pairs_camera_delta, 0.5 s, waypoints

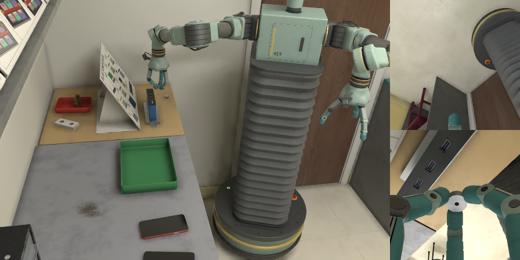R -165 -203 1734, -4 83 55, 94 -15 30, 16, tips 0 -15 147, 15 9 146, -13 8 146. L 522 -22 1298, -3 84 55, -98 -12 13, 142, tips 0 82 147, 71 -41 147, -71 -41 147. Base. Camera 929, 3 -84 -54

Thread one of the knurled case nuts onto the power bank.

R: position x=-24 y=+38 z=-63 rotation rx=+0.4 ry=-17.9 rz=-11.9 grip=-15 thumb thumb_x=+0 thumb_y=+8 thumb_z=-4 index index_x=-11 index_y=-6 index_z=-5 middle middle_x=+11 middle_y=-4 middle_z=-5 | L: position x=+0 y=-1 z=+0 rotation rx=-0.1 ry=+0.0 rz=+0.1 | base forward=+0 left=+0 turn_left=+0.0
